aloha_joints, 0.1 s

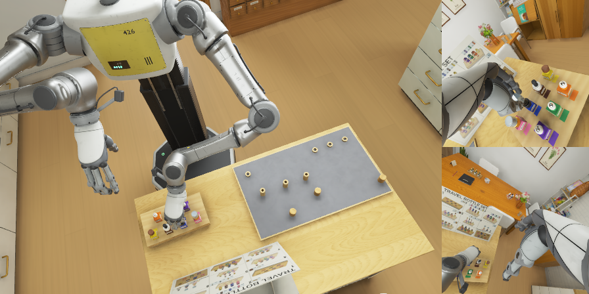R joints 99 42 -65 104 -109 94 -98, 562 11 548, 0 0 -100, 100 0 0, 104, tips 9 -10 133, 25 112 135, 7 113 135, -11 113 131. L joints 43 39 -80 109 11 -66 81, 571 75 132, 0 -1 -100, -97 22 0, 16, tips 16 -33 134, 26 -64 136, 6 -65 135, -11 -46 60. Torso joints 878. Base. Camera 951 365 1253, -51 -9 -86, 5 99 -13
[0.752, 0.687, -1.403, 1.899, 0.191, -1.156, 1.408, 0.15, 0.016, -0.033, 0.134, 0.026, -0.064, 0.136, 0.006, -0.065, 0.135, -0.011, -0.046, 0.060, 1.733, 0.729, -1.139, 1.819, -1.904, 1.636, -1.716, 1.00, 0.009, -0.010, 0.133, 0.025, 0.112, 0.135, 0.007, 0.113, 0.135, -0.011, 0.113, 0.131, 0.878, 0.000, 0.000, 0.000]

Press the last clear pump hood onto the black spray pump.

[0.751, 0.682, -1.403, 1.890, 0.190, -1.152, 1.407, 0.00, 0.019, -0.063, 0.122, 0.023, -0.047, 0.129, 0.006, -0.053, 0.130, -0.011, -0.046, 0.061, 1.733, 0.729, -1.139, 1.819, -1.904, 1.636, -1.716, 1.00, 0.009, -0.010, 0.133, 0.025, 0.112, 0.135, 0.007, 0.113, 0.135, -0.011, 0.113, 0.131, 0.878, 0.000, 0.000, 0.000]
